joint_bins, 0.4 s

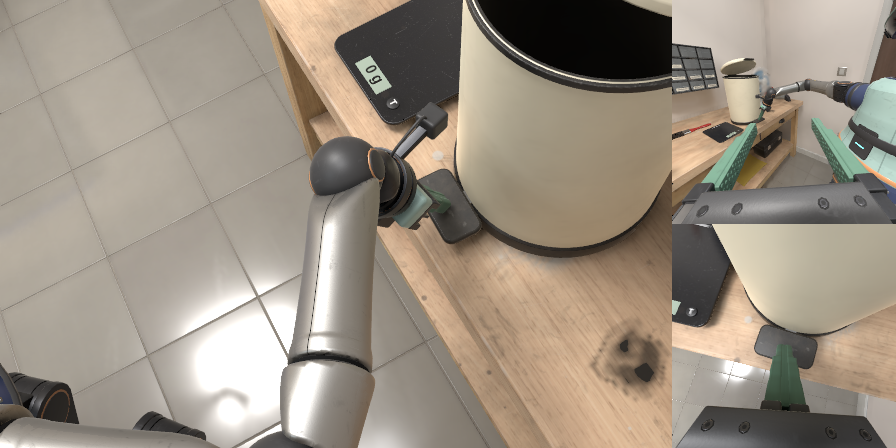R joints 83 82 -92 96 -115 65 57, 474 -534 49, 39 -28 -88, -59 -81 0, 0. L joints 57 35 -20 85 -47 89 -44, 436 120 334, -22 -97 -7, -97 21 10, 80. Torso joints 348. Camera 88 -631 846, 37 23 -90, 30 -95 -12

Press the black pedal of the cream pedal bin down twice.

124 127 126 128 125 123 131 0 127 129 129 129 129 128 128 255 128
